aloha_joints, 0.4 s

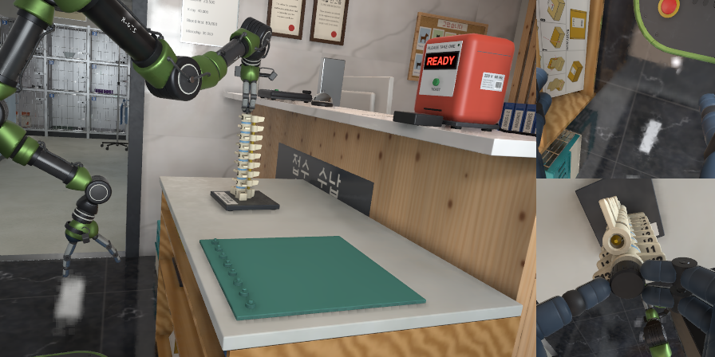R joints -35 51 70 25 -90 145, 610 209 1043, 0 -1 -100, -22 -98 1, 23, tips 0 -20 128, 12 20 131, -12 20 131. L joints 4 -33 92 0 -85 0, 165 227 548, 24 2 -97, -97 -7 -24, 126, tips 0 75 145, 12 -74 147, -12 -74 147. Torso joints 583. Base. Camera 172 -1076 1118, 38 90 -21, 93 -36 9
[0.067, -0.583, 1.610, 0.003, -1.477, 0.007, 1.00, 0.000, 0.075, 0.145, 0.012, -0.074, 0.147, -0.012, -0.074, 0.147, -0.613, 0.897, 1.225, 0.441, -1.573, 2.533, 0.18, 0.000, -0.020, 0.128, 0.012, 0.020, 0.131, -0.012, 0.020, 0.131, 0.583, 0.000, 0.000, 0.000]

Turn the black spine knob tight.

[0.067, -0.583, 1.610, 0.003, -1.477, 0.007, 1.00, 0.000, 0.075, 0.145, 0.012, -0.074, 0.147, -0.012, -0.074, 0.147, -0.579, 1.087, 0.839, 0.740, -1.900, 1.730, 0.16, 0.000, -0.017, 0.130, 0.012, 0.016, 0.130, -0.012, 0.016, 0.131, 0.583, 0.000, 0.000, 0.000]
